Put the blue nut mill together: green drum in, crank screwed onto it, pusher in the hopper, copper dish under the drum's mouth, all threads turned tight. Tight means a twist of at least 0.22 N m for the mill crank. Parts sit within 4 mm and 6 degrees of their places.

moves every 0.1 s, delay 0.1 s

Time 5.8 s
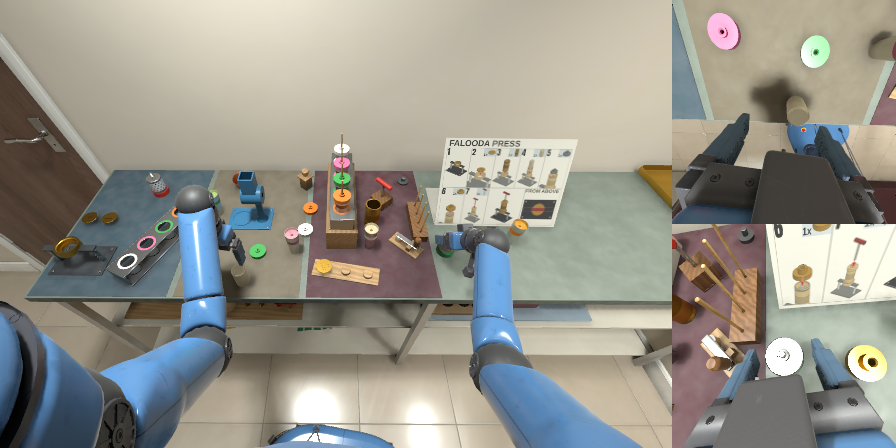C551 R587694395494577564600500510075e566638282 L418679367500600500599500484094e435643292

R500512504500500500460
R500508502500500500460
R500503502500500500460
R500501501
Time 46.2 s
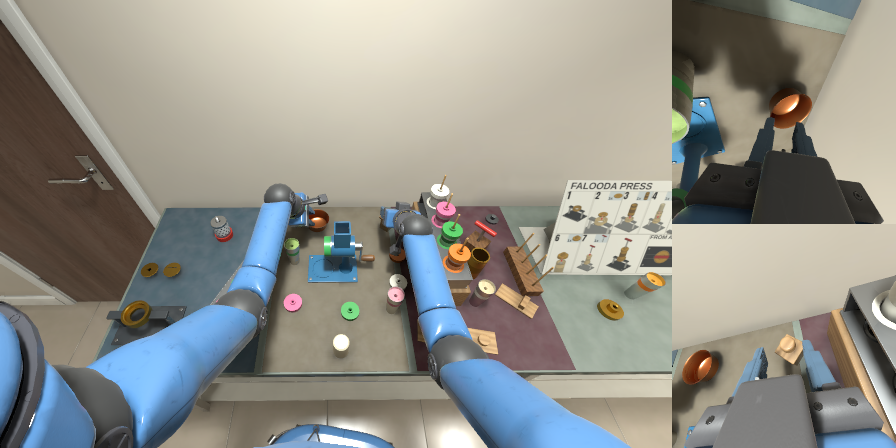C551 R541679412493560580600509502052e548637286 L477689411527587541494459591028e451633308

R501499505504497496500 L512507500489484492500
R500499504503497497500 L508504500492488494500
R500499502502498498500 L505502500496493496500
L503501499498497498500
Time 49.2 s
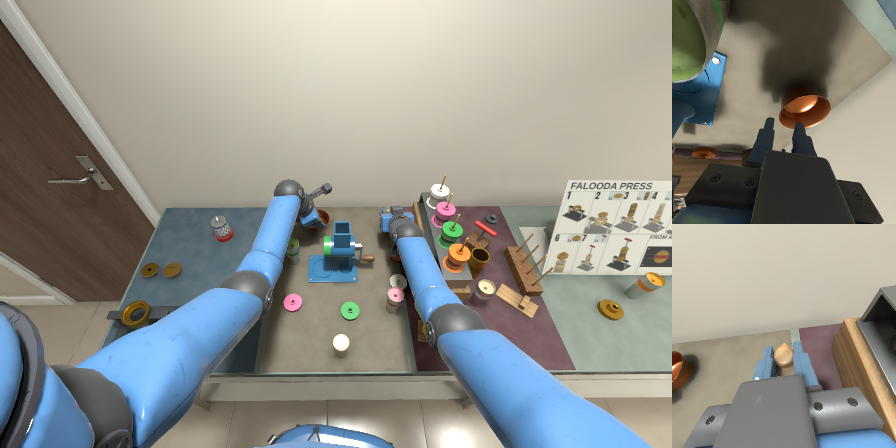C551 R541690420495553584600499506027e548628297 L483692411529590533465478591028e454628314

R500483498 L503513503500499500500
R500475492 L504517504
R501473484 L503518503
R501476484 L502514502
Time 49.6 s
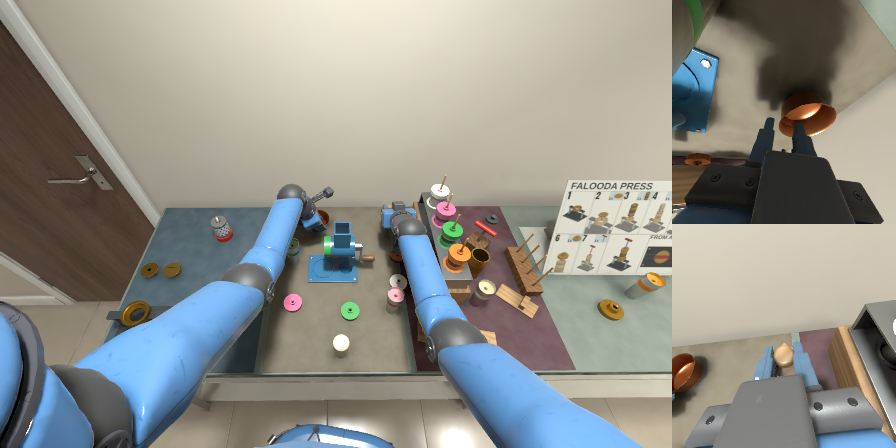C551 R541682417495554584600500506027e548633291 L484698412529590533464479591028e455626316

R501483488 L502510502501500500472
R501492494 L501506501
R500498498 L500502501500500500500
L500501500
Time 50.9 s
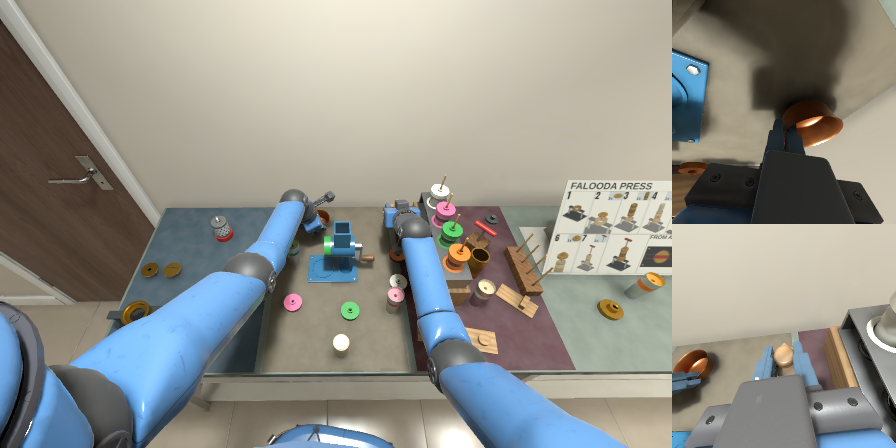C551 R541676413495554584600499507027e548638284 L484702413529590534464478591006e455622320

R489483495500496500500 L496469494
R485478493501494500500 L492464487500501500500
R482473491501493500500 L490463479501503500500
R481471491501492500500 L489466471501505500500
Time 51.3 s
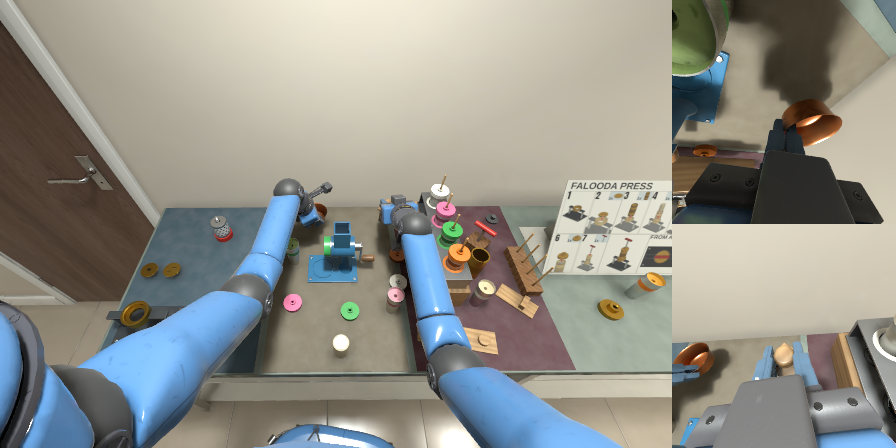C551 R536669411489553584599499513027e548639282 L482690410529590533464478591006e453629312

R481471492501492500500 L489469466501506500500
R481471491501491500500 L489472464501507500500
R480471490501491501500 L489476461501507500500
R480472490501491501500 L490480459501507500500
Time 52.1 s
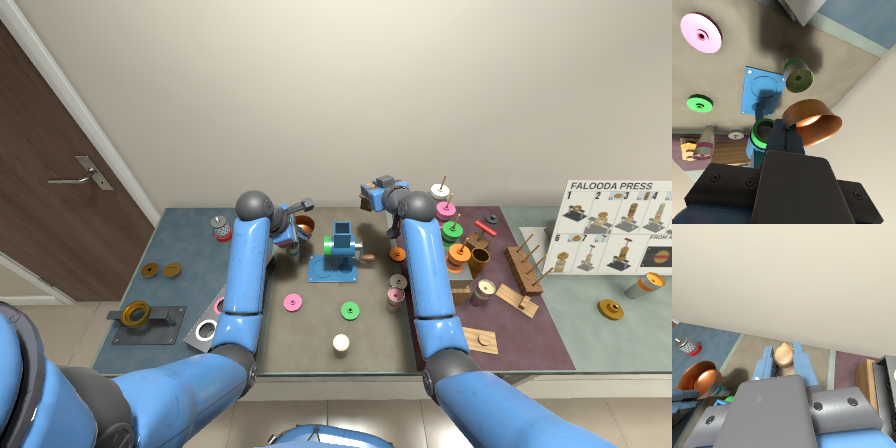C551 R519644403467550580592499539027e546640280 L473669377535589531482474595006e447646285

R479478481501489500500 L495513456497508501500
R478480478500489500500 L499523460496508501500
R478486475499488500500 L504533469496509501500
R478492473499488499500 L508539481496510500500
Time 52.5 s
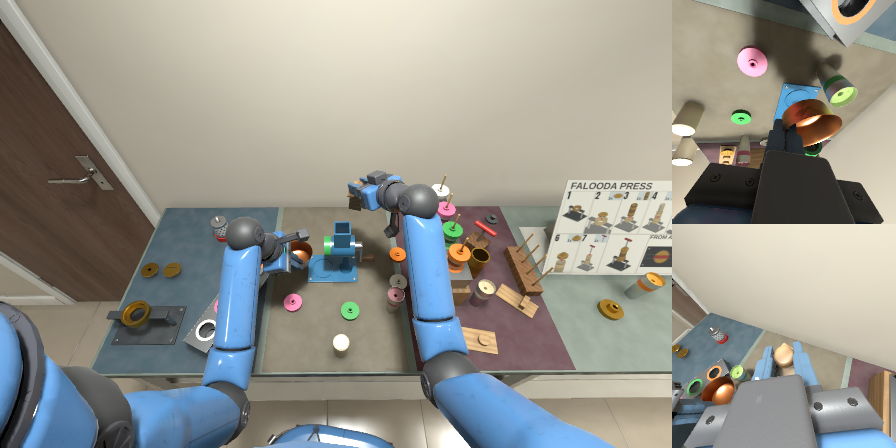C551 R508633393453550573584499555027e545640280 L471676356537590522495478597006e445651270

R481499473499489499500 L515539498499510499500
R484504474498489498500 L520535513502509498500
R488506479498491498500 L519525518503507498500
R493505486499495499500 L514515515503505498500
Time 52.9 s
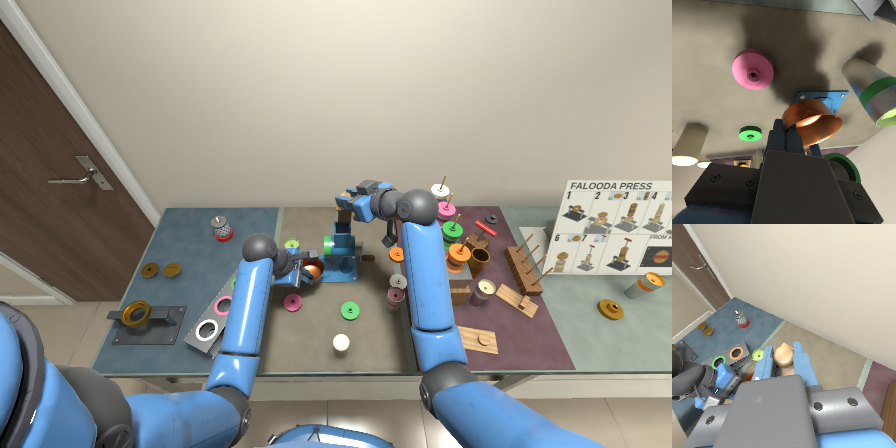C551 R501633382444552564574498567027e544642276 L477691356541590516508480598006e446651268

R497503493499497500500 L508506509
R499500497
L500499500
hold
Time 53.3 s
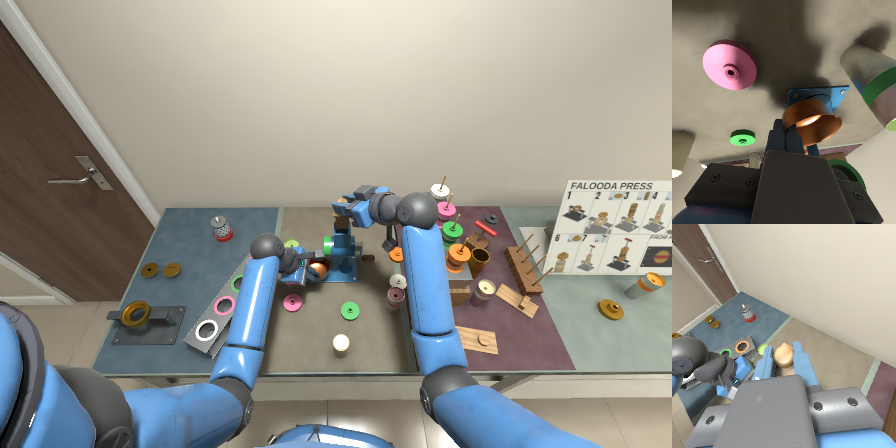C551 R499634378440553560570499571027e544643275 L481695360543589516512477597006e447651272

R500499500
hold
hold
R501503499
R501508498501501500500
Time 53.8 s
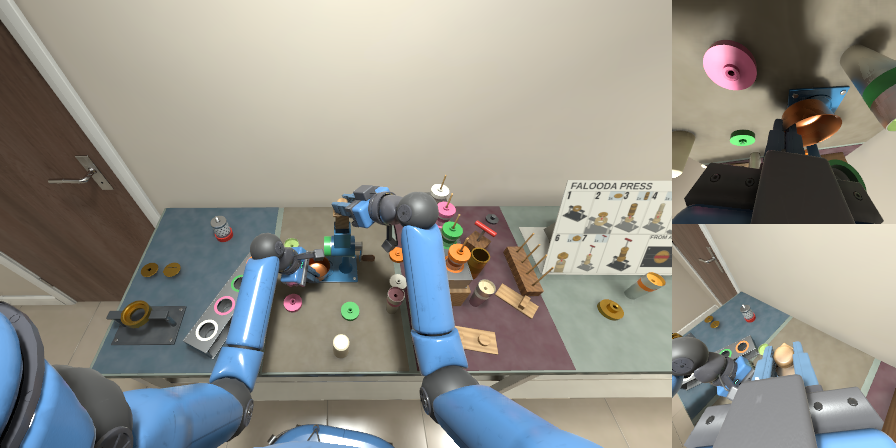C551 R499634378440554560570499571027e544643275 L481695360543589516512477597006e447651271

R501512498
R500515499 L500499500
R500520499
R500523499
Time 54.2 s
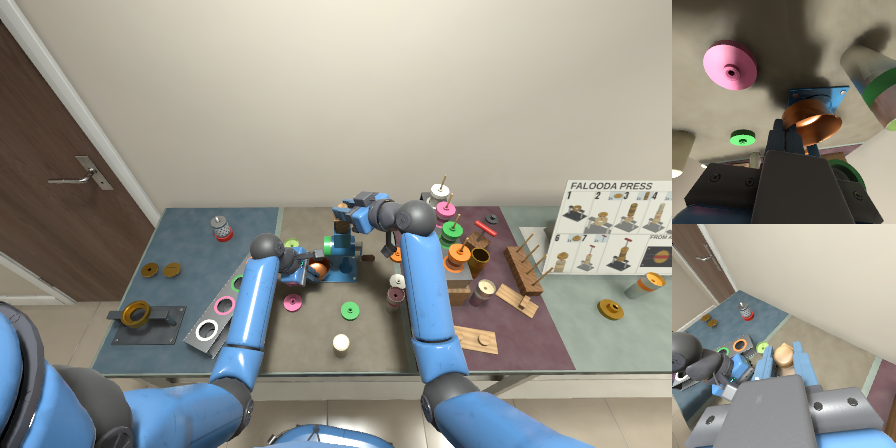C551 R499639378441553561571498570027e545644272 L481695360543589516512477597006e447651272

R500520500
R500515500
R501510499
R501508499
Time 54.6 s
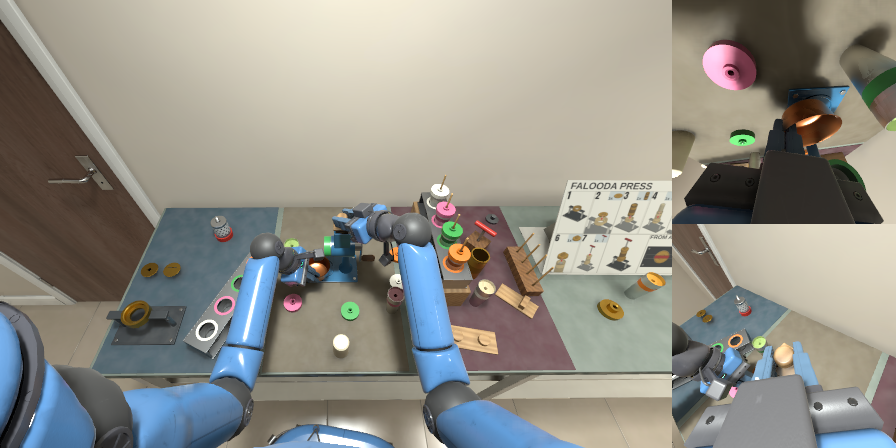C551 R499648378441553561571498570027e545646268 L481695360543589516512477597006e447651272

R500505500
hold
hold
R500499499500500500525
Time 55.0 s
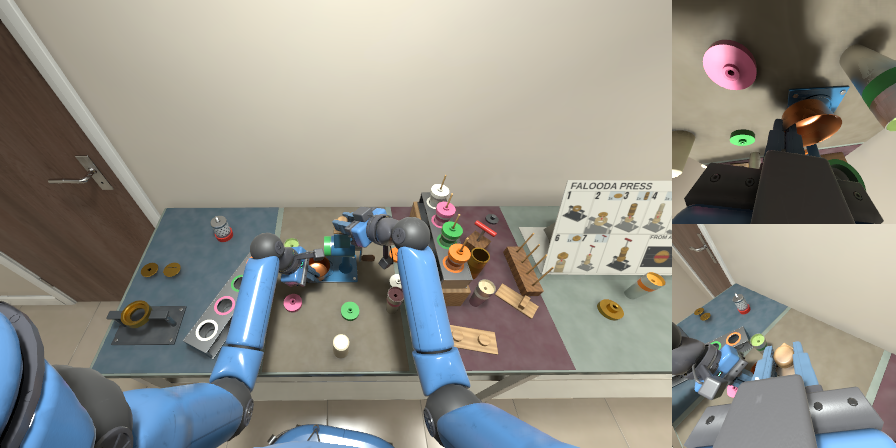C551 R499651378441553561571498570027e545646268 L481695360543589516512477597006e447651272

hold
hold
R500500500
hold
hold
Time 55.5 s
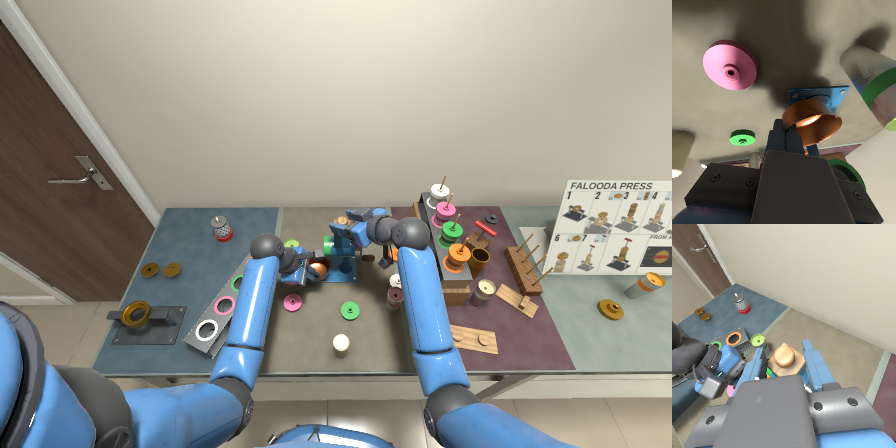C551 R499651378441553561571498570052e545646268 L481695360543589516512477597006e447651272

R500499500
R502493497 L502501503501500500500
R505486494 L505503507503500501500
R508480492 L507504510503500501500
R510476491 L507505510503500501500
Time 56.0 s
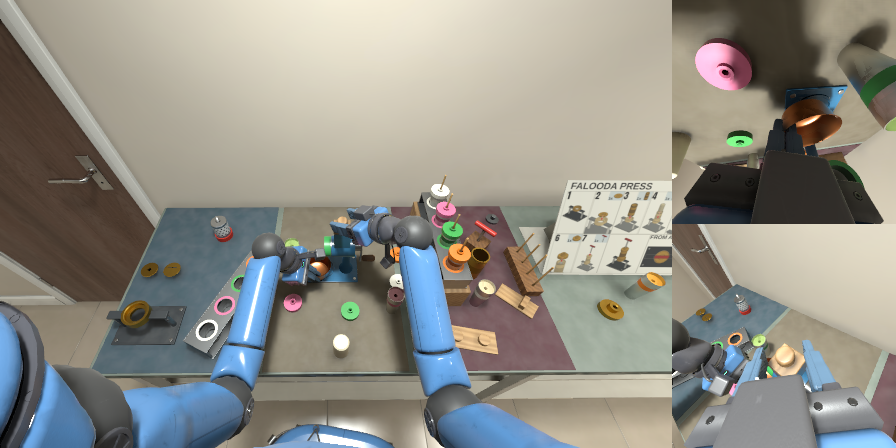C551 R500648377441553561571498570052e546646267 L482696362542589518512475596006e447650272

R519477488 L506505509
R530481485501501500500 L505504509
R537484483 L504504507501500501500
R538486483501501499500 L503504504
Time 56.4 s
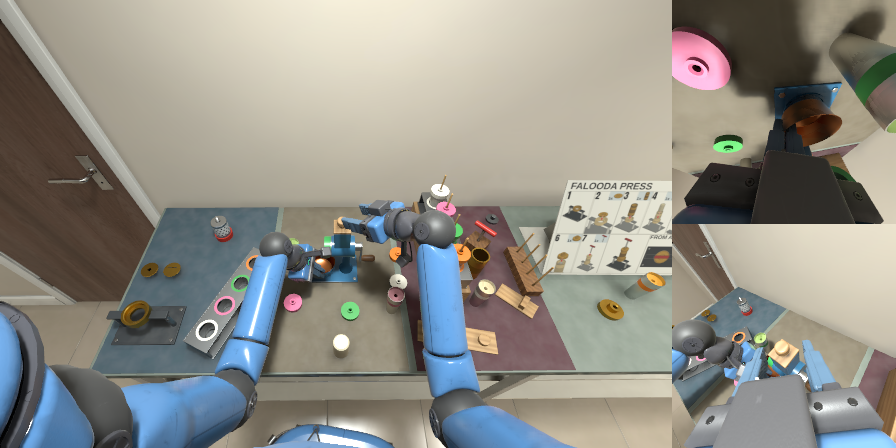C551 R509638371442553562572498570052e548647266 L485699366542589520512473596006e448650275

R531489486501501499500 L502503502
R521493491501501500500 L501503501
R510496496 L500503501
hold
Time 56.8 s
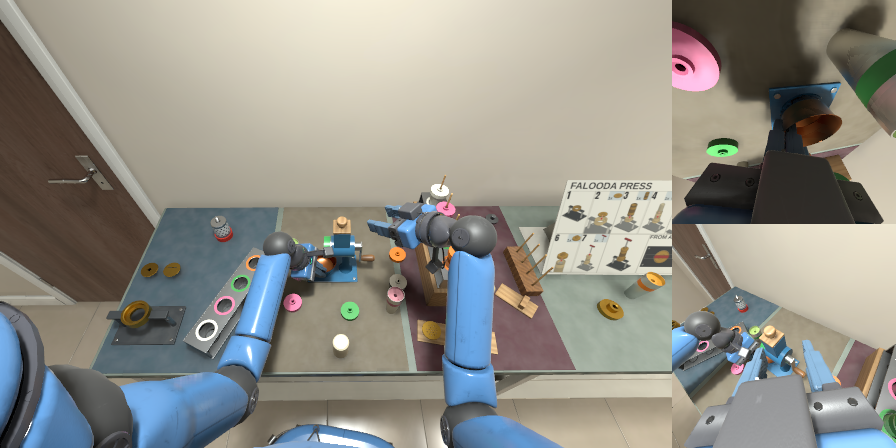C551 R522633365443552564573496569052e552648263 L486700368541589521512472595006e448649277

R500500500
hold
hold
L500500499500500500522
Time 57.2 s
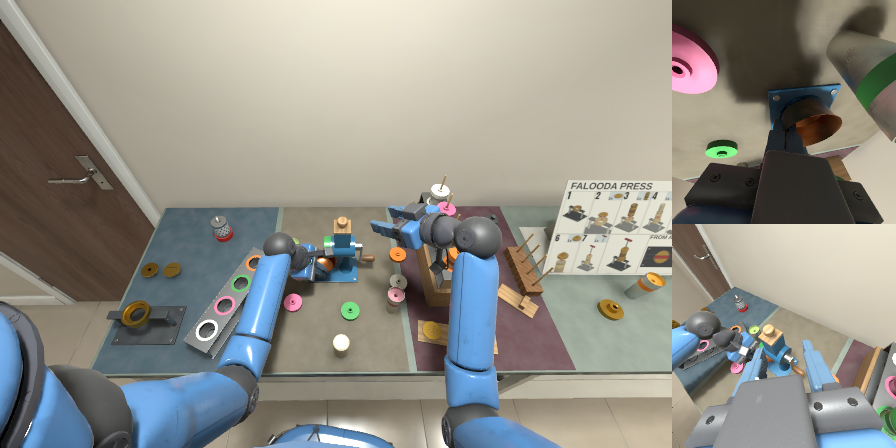C551 R523633365443552564573496568052e553648262 L486701368541589521512472595006e449649277

hold
hold
hold
hold
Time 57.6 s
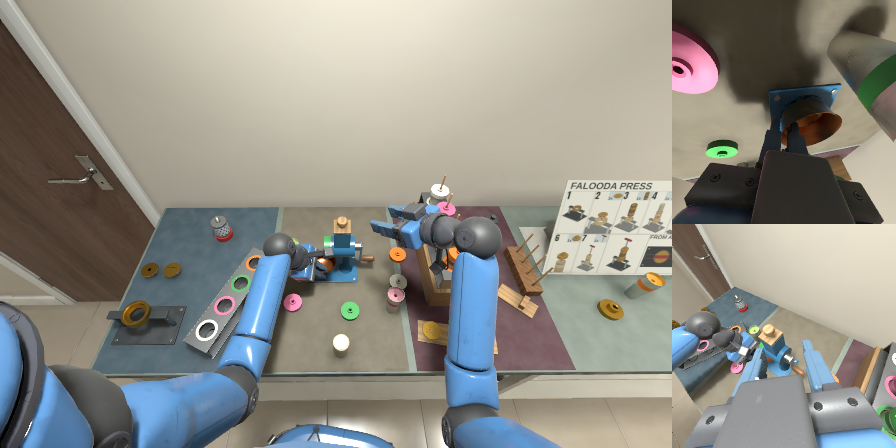C551 R523633365443552564573496568052e552648262 L486701368541589521512472595013e448649277

L500499500
hold
L497493499
L494487497
L491481494
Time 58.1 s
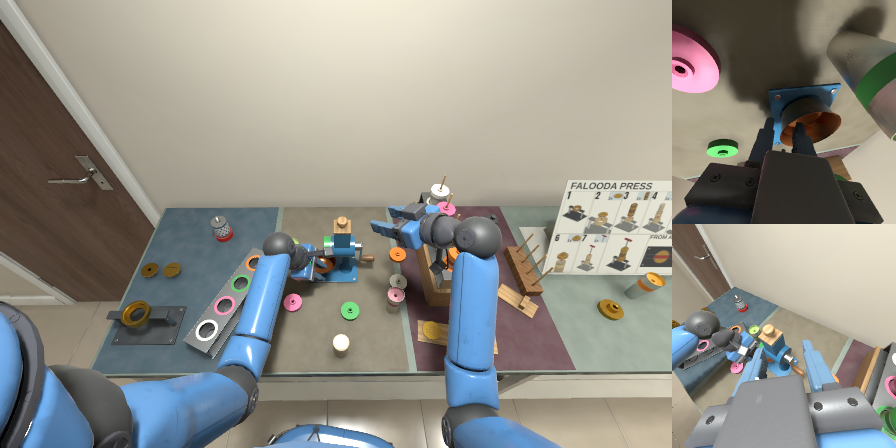C551 R523633365443552564573496568052e552648262 L486700368541589521512472595028e448649276

L488477492
L482476484499502501500
L477476476499503501500
L475476472499504502500
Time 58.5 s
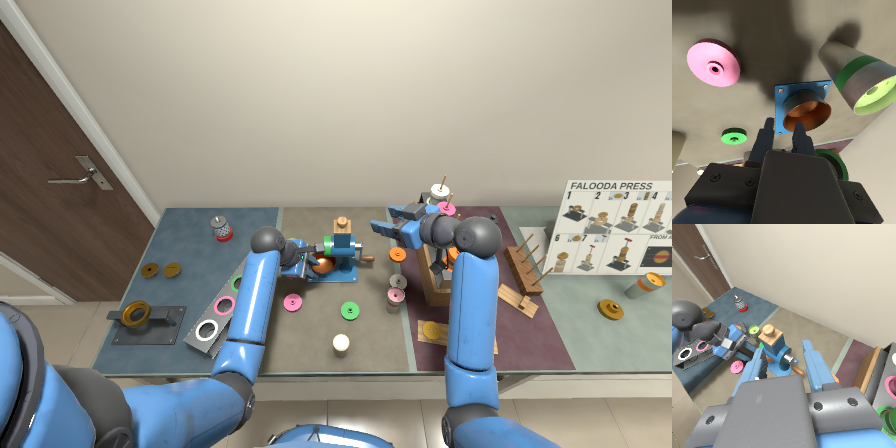C551 R523633365443552564573496568052e552648262 L479690363541589520514473595028e447650273

L475477472499504502500
L480483477499503502500
L487489485
L494494493500501501500
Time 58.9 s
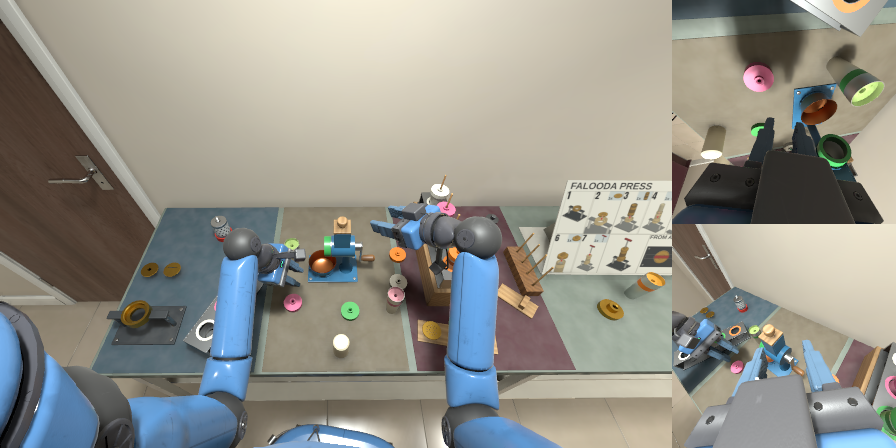C551 R523633365443552564573496568052e553648263 L469681352539590517519474595028e445652266

hold
L500500499
hold
hold
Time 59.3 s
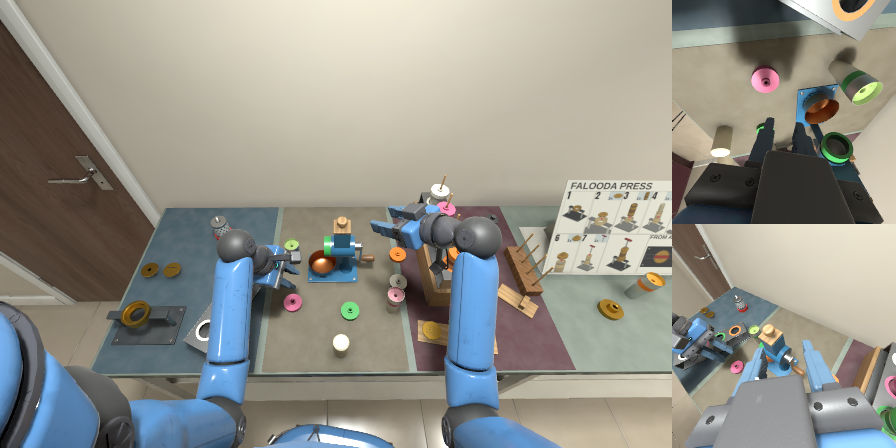C551 R523633365443552564573496568052e552648262 L468679350539591517520474594028e444652264

hold
L500500500
hold
hold
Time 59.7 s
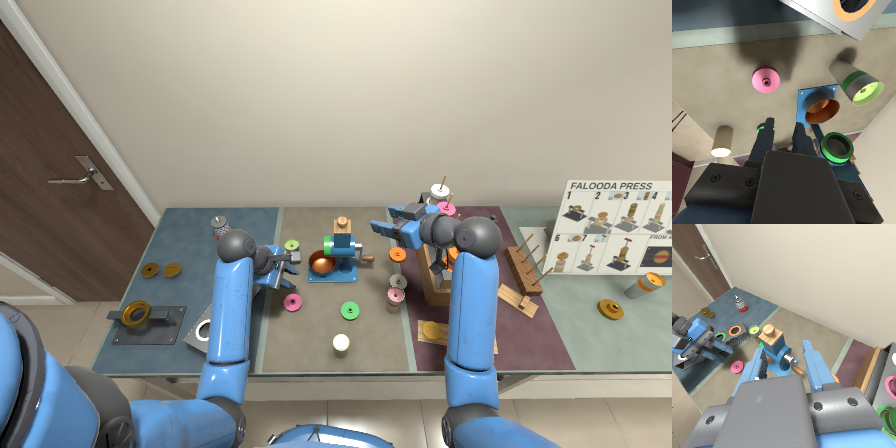C551 R523633365443552564573496568052e552648262 L468679350539591517520474594028e444652264

hold
hold
hold
hold
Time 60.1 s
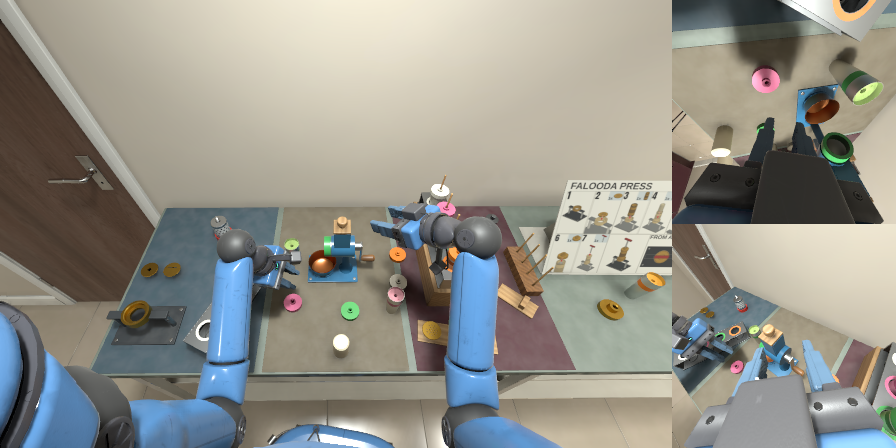C551 R523633365443552564573496568052e552648262 L468679350539591517520474594028e444652264

done
